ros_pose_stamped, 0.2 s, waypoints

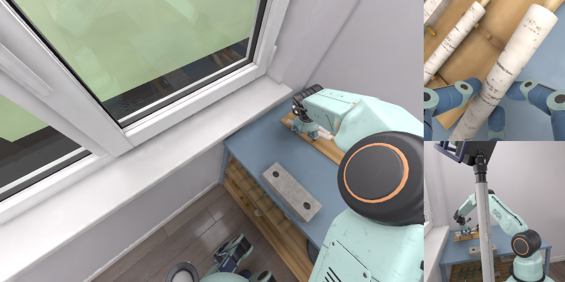R 573 324 95, 48 -17 -86, -86 -28 -43, 26, tips 0 -23 147, 16 12 145, -16 12 145. Base. Head 54 60. Camera 17 264 656, 29 40 -87, 81 -59 0
pose: {position: {x: 0.5725, y: 0.3243, z: 0.0954}, orientation: {x: -0.759, y: 0.595, z: -0.250, w: 0.087}}
gripper: {position: 0.0259}
thumb: {thumb_x: 0.0000, thumb_y: -0.0233, thumb_z: 0.1473}
index: {index_x: 0.0158, index_y: 0.0120, index_z: 0.1454}
middle: {middle_x: -0.0156, middle_y: 0.0120, middle_z: 0.1450}
base: {forward: 0.0000, left: 0.0000, turn_left: 0.000}
head: {pan: 0.943, tilt: 1.050}

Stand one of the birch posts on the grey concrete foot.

pose: {position: {x: 0.5439, y: 0.3177, z: 0.1065}, orientation: {x: -0.771, y: 0.553, z: -0.311, w: 0.060}}
gripper: {position: 0.0110}
thumb: {thumb_x: 0.0000, thumb_y: -0.0146, thumb_z: 0.1443}
index: {index_x: 0.0128, index_y: 0.0070, index_z: 0.1436}
middle: {middle_x: -0.0126, middle_y: 0.0070, middle_z: 0.1430}
base: {forward: 0.0001, left: 0.0001, turn_left: 0.000}
